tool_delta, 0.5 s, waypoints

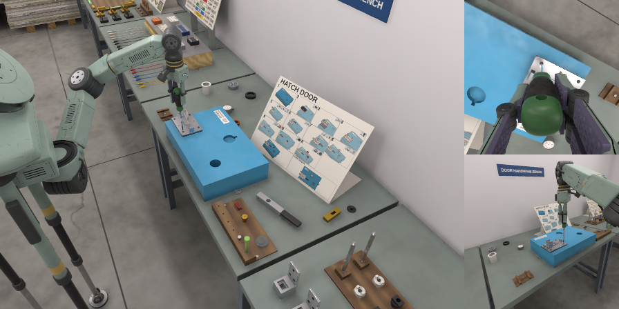R -211 774 1195, 0 100 0, -80 0 60, 30. Base. Camera 1042, 0 67 74, 100 0 0

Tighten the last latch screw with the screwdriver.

R500500499500500364471 B500500500
